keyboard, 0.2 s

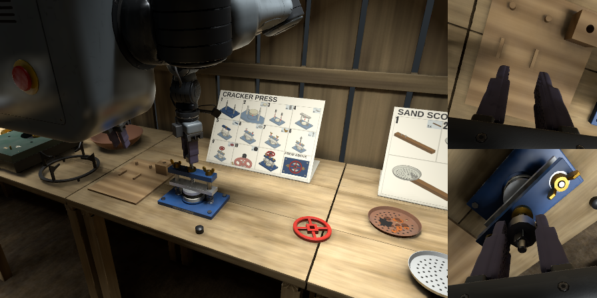R -111 431 884, 0 100 0, 49 0 -87, 31. L -369 441 1026, 10 95 28, 95 0 -32, 31. Base. Camera 595, -1 42 91, 100 2 0

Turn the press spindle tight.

R> e26 x31
